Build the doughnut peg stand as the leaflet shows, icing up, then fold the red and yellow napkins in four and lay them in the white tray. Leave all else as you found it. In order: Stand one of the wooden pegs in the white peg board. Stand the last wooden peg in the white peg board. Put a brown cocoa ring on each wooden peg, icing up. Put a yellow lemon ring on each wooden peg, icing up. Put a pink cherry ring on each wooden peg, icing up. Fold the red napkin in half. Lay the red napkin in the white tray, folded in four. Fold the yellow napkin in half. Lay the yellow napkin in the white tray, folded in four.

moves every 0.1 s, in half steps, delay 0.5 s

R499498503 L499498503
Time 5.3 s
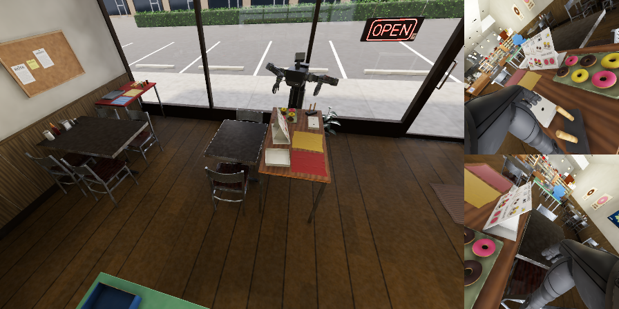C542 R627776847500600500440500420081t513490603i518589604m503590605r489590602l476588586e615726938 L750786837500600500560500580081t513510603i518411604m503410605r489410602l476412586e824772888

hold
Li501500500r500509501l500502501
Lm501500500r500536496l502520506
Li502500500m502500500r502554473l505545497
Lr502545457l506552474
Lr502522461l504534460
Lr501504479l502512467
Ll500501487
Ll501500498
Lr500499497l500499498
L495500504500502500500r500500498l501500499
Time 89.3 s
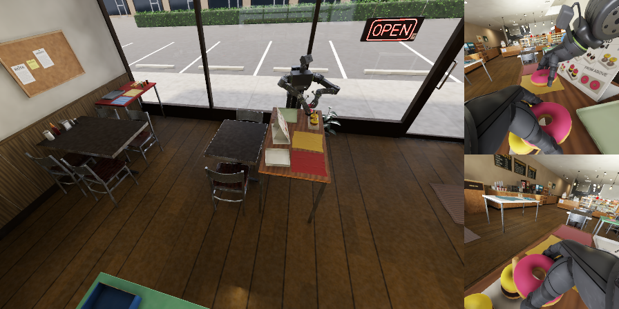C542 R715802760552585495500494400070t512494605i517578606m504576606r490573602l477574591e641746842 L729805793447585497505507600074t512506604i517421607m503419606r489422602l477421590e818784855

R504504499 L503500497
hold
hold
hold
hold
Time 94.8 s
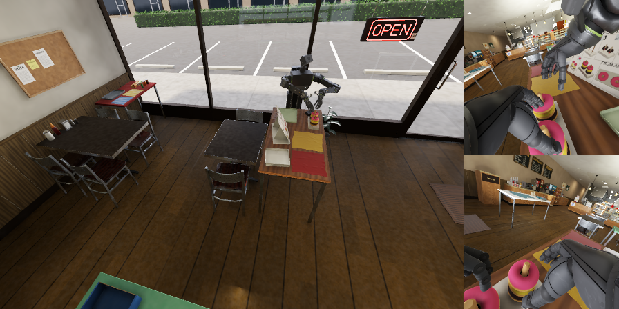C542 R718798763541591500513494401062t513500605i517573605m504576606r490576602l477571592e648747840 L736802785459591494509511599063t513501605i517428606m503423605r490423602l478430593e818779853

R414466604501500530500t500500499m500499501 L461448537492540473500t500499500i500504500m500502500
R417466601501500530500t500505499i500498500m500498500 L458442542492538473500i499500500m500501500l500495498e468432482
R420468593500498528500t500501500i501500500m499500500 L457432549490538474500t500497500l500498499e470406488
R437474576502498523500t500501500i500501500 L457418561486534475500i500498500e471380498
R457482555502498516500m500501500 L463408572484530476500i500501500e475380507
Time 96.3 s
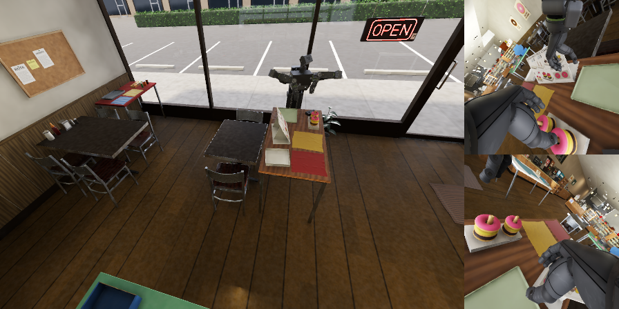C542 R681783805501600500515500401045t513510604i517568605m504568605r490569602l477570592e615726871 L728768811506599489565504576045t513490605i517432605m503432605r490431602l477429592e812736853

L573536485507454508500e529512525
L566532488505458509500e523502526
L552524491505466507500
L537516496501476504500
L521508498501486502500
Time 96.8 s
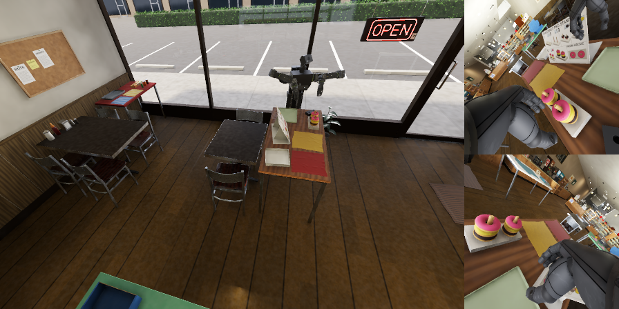C542 R681783805501600500515500401045t513510604i517568605m504568605r490569602l477570592e615726871 L749777808505600496539502592045t513490605i517432605m503432605r490431602l477429592e824738862

L509502501
hold
hold
hold
hold
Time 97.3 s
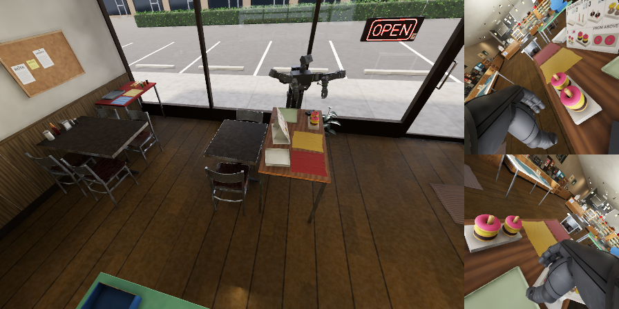C542 R681783805501600500515500401045t513510604i517568605m504568605r490569602l477570592e615726871 L760783806501600500514500599045t513490605i517432605m503432605r490431602l477429592e829740867

hold
R500498500
hold
hold
R501500502
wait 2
B499499495
B496497482
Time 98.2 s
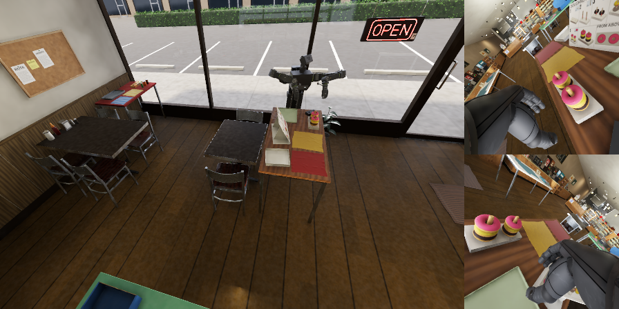C542 R681783805501600500515500401045t513510604i517568605m504568605r490569602l477570592e615726871 L761783806501600500512500599045t513490605i517432605m503432605r490431602l477429592e830740868

B491494465
B488492450
B486490440
B485490437
B486490443
B489492455
B493495471
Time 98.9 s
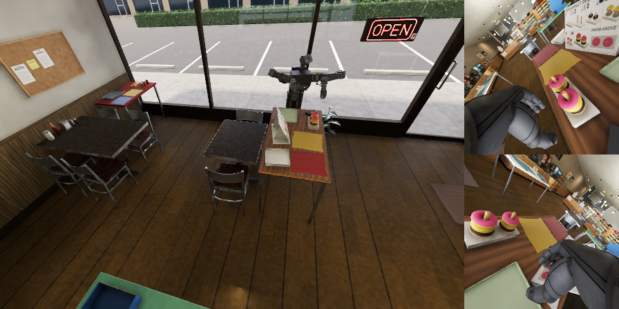C542 R674783808500600500510500401045t513510604i517568605m504568605r490569602l477570592e611726878 L754783805500600500518500598045t513490605i517432605m503432605r490431602l477429592e825740864

hold
B500498499
B501494502
B500488501
B500483500
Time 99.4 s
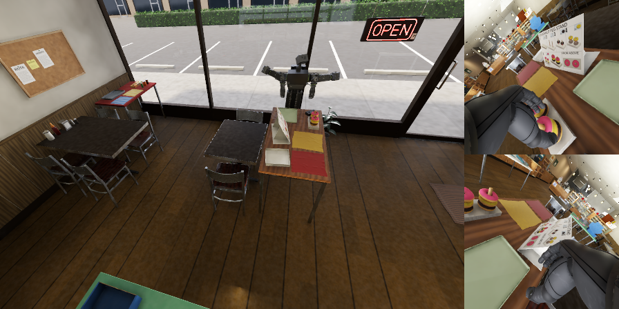C542 R644783829501600500490500401045t513510604i517568605m504568605r490569602l477570592e598726909 L721782809501600500538500593045t513490605i517432605m503432605r490431602l477429592e804740851

B500479499
B500475499
B500471500
B500467501
B500463500
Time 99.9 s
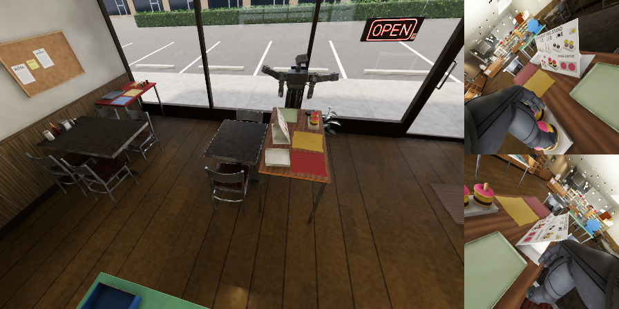C542 R641783830500600500488500401045t513510604i517568605m504568605r490569602l477570592e595726912 L718783809500600500539500592045t513490605i517432605m503432605r490431602l477429592e800740851

B500459500
B500456500
B500452500
B500449499
B500446500
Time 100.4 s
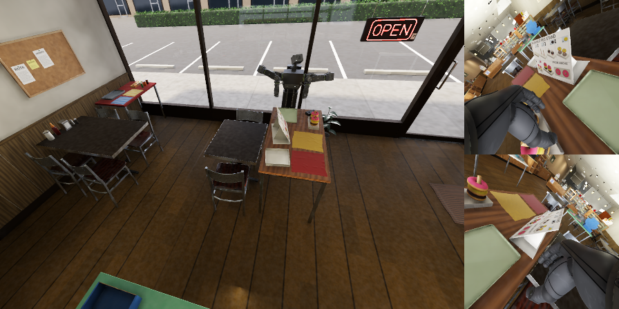C542 R627783834500600500488500401045t513510604i517568605m504568605r490569602l477570592e581726916 L703783813500600500539500592045t513490605i517432605m503432605r490431602l477429592e786740854

B500443500
B500439500
B500437500
B500435500
B500433500
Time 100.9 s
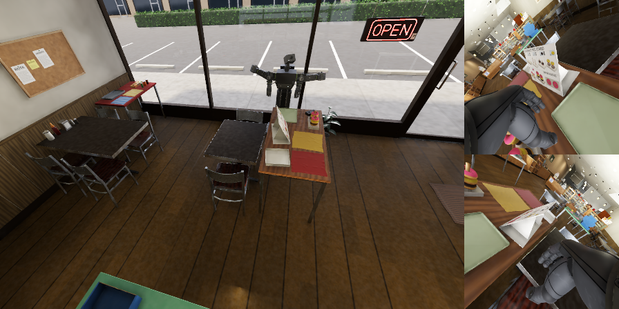C542 R603783841500600500487500401045t513510604i517568605m504568605r490569602l477570592e557726923 L680783820500600500539500592045t513490605i517432605m503432605r490431602l477429592e763740861

B500431500
B500430500
B500428499
B500427499
B500427500
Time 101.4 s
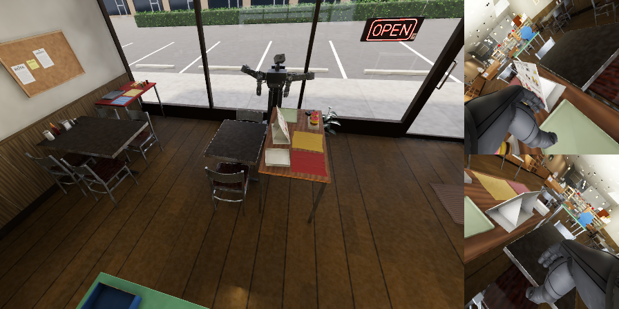C542 R571783850501600500488500401045t513510604i517568605m504568605r490569602l477570592e526726931 L648783829501600500539500592045t513490605i517432605m503432605r490431602l477429592e731740869

B500426500
B500426500
B500426500
B500426500
B499427500
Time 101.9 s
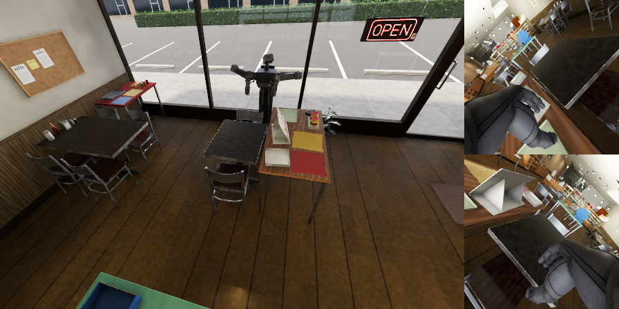C542 R534783860501600500487500401045t513510604i517568605m504568605r490569602l477570592e489726942 L611783839501600500540500592045t513490605i517432605m503432605r490431602l477429592e694740879

B499428500
B500429500
B501430500
B500432499
B500434499
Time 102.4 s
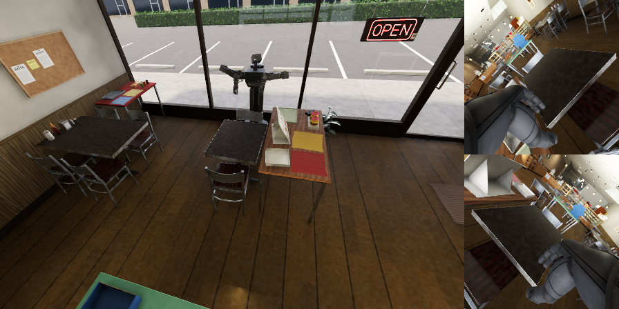C542 R496783871501600500487500401045t513510604i517568605m504568605r490569602l477570592e451726952 L573783850501600500540500592045t513490605i517432605m503432605r490431602l477429592e656740890

B500436500
B500438500
B500441500
B500444500
B500447500
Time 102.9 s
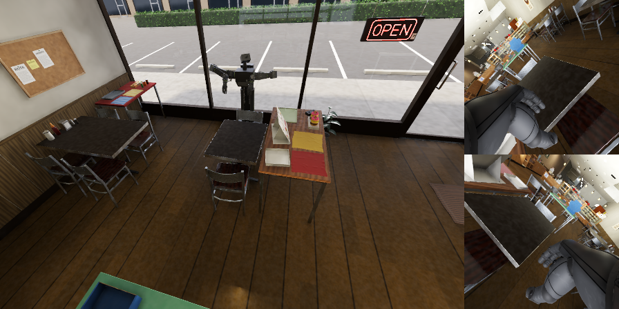C542 R459783881501600500487500401045t513510604i517568605m504568605r490569602l477570592e414726962 L536783860501600500540500592045t513490605i517432605m503432605r490431602l477429592e619740900

B500450500
B500454500
B500458500
B500461500
B500465500
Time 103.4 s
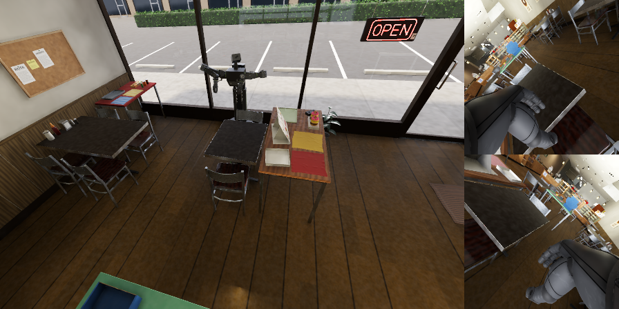C542 R428783890501600500487500401045t513510604i517568605m504568605r490569602l477570592e383726971 L504783869501600500540500592045t513490605i517432605m503432605r490431602l477429592e588740909

B500469500
B500473500
B500477500
B500482500
B500486500
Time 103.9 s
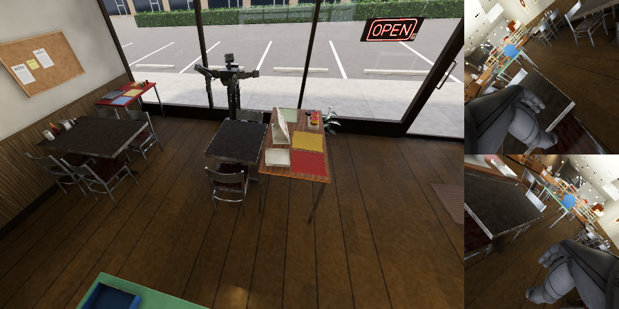C542 R404783896501600500487500401045t513510604i517568605m504568605r490569602l477570592e359726978 L481783875501600500540500592045t513490605i517432605m503432605r490431602l477429592e565740915

B500490500
hold
B502497500
B507494500
B514488500
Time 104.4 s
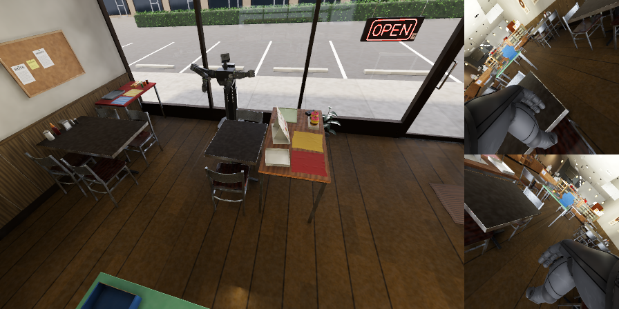C542 R391783900501600500487500401045t513510604i517568605m504568605r490569602l477570592e346726981 L468783879501600500540500592045t513490605i517432605m503432605r490431602l477429592e551740919

B523482500
B530476500
B537471500
B542466500
B547462500
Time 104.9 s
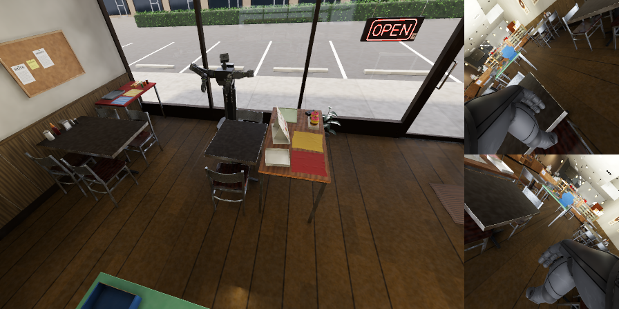C542 R388782900500600500487500401045t513510604i517568605m504568605r490569602l477570592e342726981 L465783879500600500540500592045t513490605i517432605m503432605r490431602l477429592e547740919

B550459500
B553458499
B554457499
B554457500
B553457500
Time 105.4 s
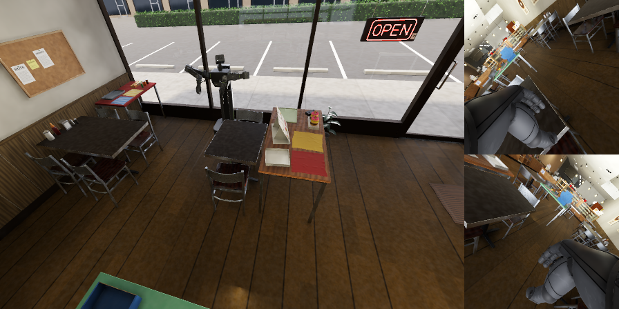C542 R370783887501600500487500401045t513510604i517568605m504568605r490569602l477570592e325726968 L447783866500600500540500592045t513490605i517432605m503432605r490431602l477429592e530740906

B551459500
B547462500
B542466500
B537471500
B531476500
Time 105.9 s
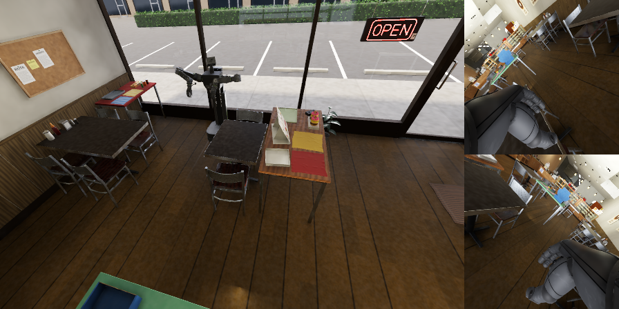C542 R340783866501600500487500401045t513510604i517568605m504568605r490569602l477570592e296726948 L417783845501600500540500592045t513490605i517432605m503432605r490431602l477429592e501740885

B524481500
B516487500
B508493500
hold
B502500500
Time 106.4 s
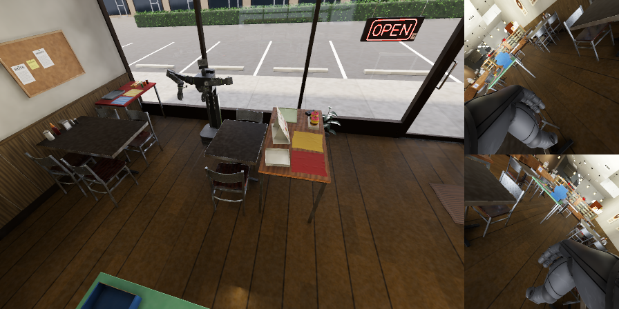C542 R315783848501600500487500401045t513510604i517568605m504568605r490569602l477570592e270726930 L391783827501600500540500592045t513490605i517432605m503432605r490431602l477429592e475740867

B505501500
B508500500
B510500500
B512500500
B514500500
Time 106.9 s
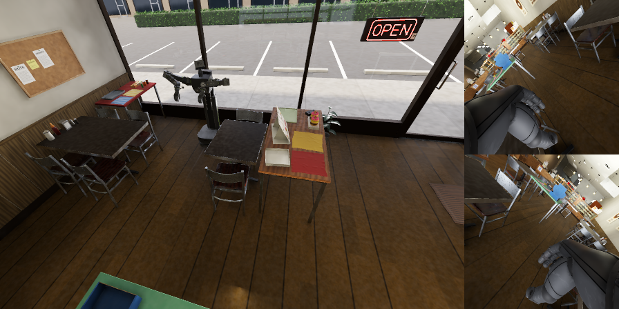C542 R307783843501600500487500401045t513510604i517568605m504568605r490569602l477570592e262726924 L384783821501600500540500592045t513490605i517432605m503432605r490431602l477429592e467740861

B516500500
B519500500
B522500500
B524500500
B526500500
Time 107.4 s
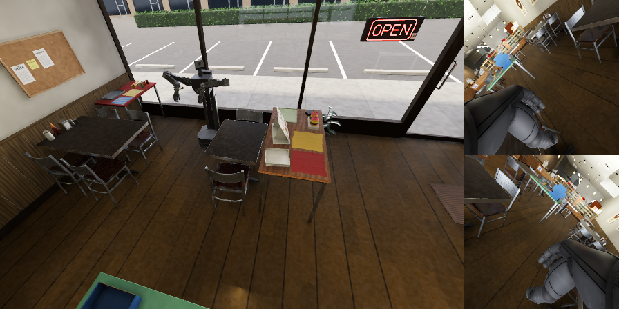C542 R306783838501600500487500401045t513510604i517568605m504568605r490569602l477570592e261726920 L383783817501600500540500592045t513490605i517432605m503432605r490431602l477429592e466740857

B528500500
B530500500
B532500500
B534500500
B536500500
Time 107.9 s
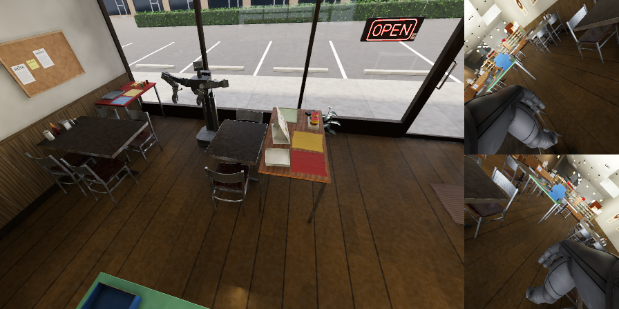C542 R303783828501600500487500401045t513510604i517568605m504568605r490569602l477570592e258726910 L380783807501600500540500592045t513490605i517432605m503432605r490431602l477429592e463740847

B538500500
B540500500
B542500500
B544500500
B545500499
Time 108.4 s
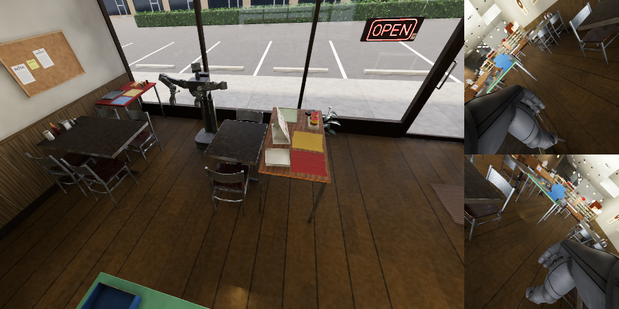C542 R299783812501600500487500401045t513510604i517568605m504568605r490569602l477570592e254726894 L376783791501600500540500592045t513490605i517432605m503432605r490431602l477429592e459740831

B547500499
B549500500
B550500501
B552500500
B553500500
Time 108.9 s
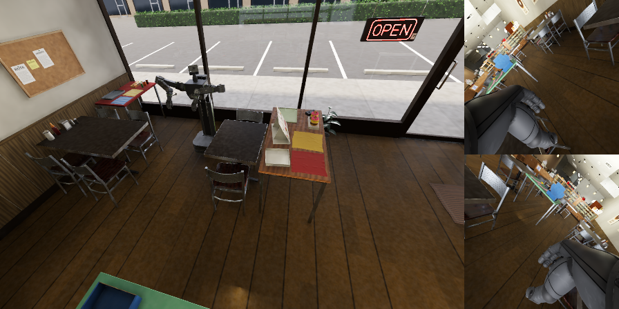C542 R293783791501600500487500401045t513510604i517568605m504568605r490569602l477570592e248726873 L370783770501600500540500592045t513490605i517432605m503432605r490431602l477429592e453740810

B555500500
B556500500
B557500500
B557500500
B559500500
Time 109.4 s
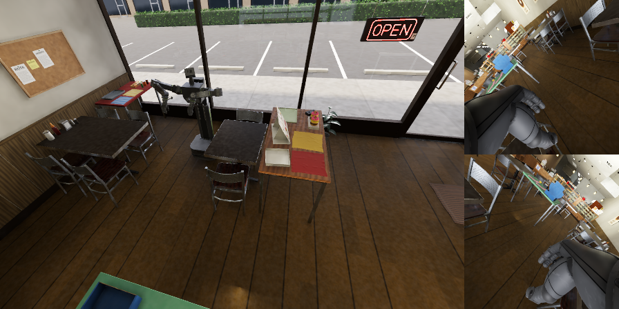C542 R286783766501600500487500401045t513510604i517568605m504568605r490569602l477570592e241726848 L363783745501600500540500592045t513490605i517432605m503432605r490431602l477429592e446740785

B560500500
B561500500
B561500500
B562500500
B563499499
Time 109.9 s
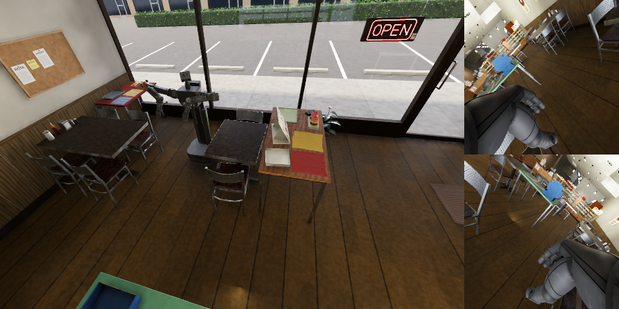C542 R278783737501600500487500401045t513510604i517568605m504568605r490569602l477570592e233726819 L354783716501600500540500592045t513490605i517432605m503432605r490431602l477429592e438740756

B564499499
B564500500
B564501500
B564500500
B564500500
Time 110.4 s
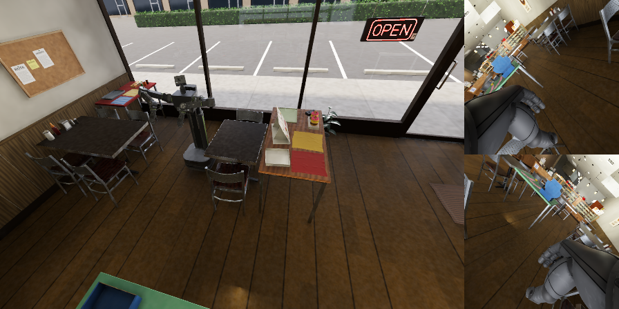C542 R269783705501600500487500401045t513510604i517568605m504568605r490569602l477570592e224726787 L346783684501600500540500592045t513490605i517432605m503432605r490431602l477429592e429740724

B564500500
B564500500
B564500500
B564500500
B564500500
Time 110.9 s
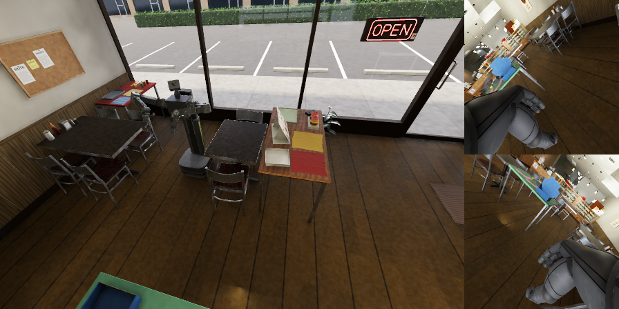C542 R259783672501600500487500401045t513510604i517568605m504568605r490569602l477570592e214726754 L336783651501600500540500592045t513490605i517432605m503432605r490431602l477429592e419740691

B563500500
B563500500
B562500500
B562500500
B561500500
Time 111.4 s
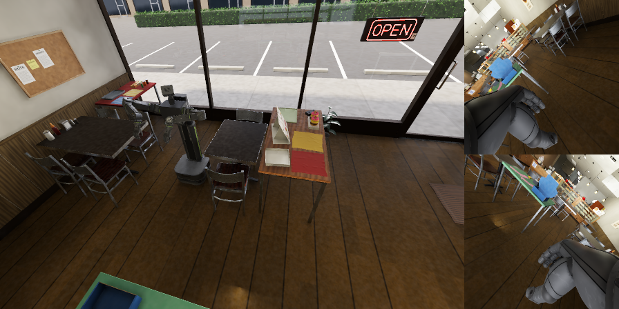C542 R250783639501600500487500401045t513510604i517568605m504568605r490569602l477570592e205726721 L327783618501600500540500592045t513490605i517432605m503432605r490431602l477429592e410740658

B560500500
B559500500
B558500500
B557500500
B555500500
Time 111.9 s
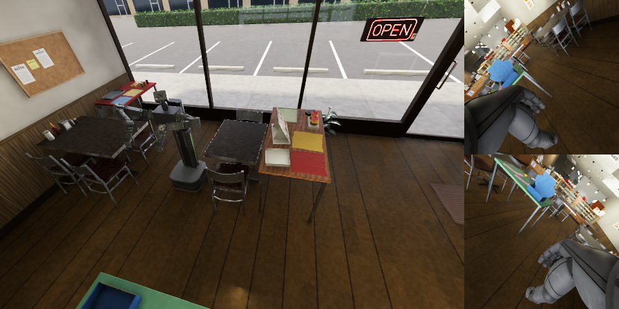C542 R241783607501600500487500401045t513510604i517568605m504568605r490569602l477570592e196726689 L317783585501600500540500592045t513490605i517432605m503432605r490431602l477429592e401740625

B554500500
B553500500
B552500500
B551500500
B549500500
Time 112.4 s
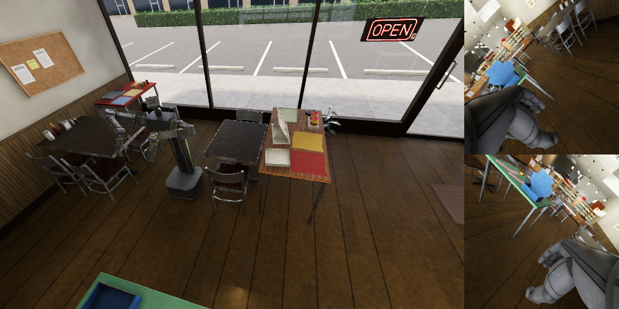C542 R232783577501600500487500401045t513510604i517568605m504568605r490569602l477570592e187726658 L309783555501600500540500592045t513490605i517432605m503432605r490431602l477429592e392740595

B547500500
B545500500
B544500499
B542500499
B540500500
